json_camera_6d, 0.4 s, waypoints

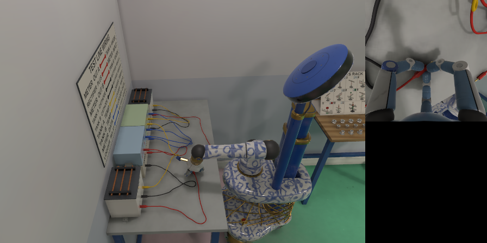R 56 273 1454, -9 50 86, 69 -59 41, 8, tips 0 -14 133, 9 5 131, -10 7 133. Base. Camera 1134, -3 -78 -63
{"arm": {"position": [0.056, 0.273, 1.454], "rotation": [-0.719, -0.630, 0.293, 0.690, -0.594, 0.414], "gripper": 0.008, "thumb": [0.000, -0.014, 0.133], "index": [0.009, 0.005, 0.131], "middle": [-0.010, 0.007, 0.133]}, "base": [0.000, 0.000, 0.000]}

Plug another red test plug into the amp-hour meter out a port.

{"arm": {"position": [0.056, 0.274, 1.460], "rotation": [-0.724, -0.626, 0.289, 0.683, -0.598, 0.419], "gripper": 0.011, "thumb": [0.000, -0.016, 0.133], "index": [0.010, 0.005, 0.131], "middle": [-0.011, 0.008, 0.133]}, "base": [0.000, 0.000, 0.000]}
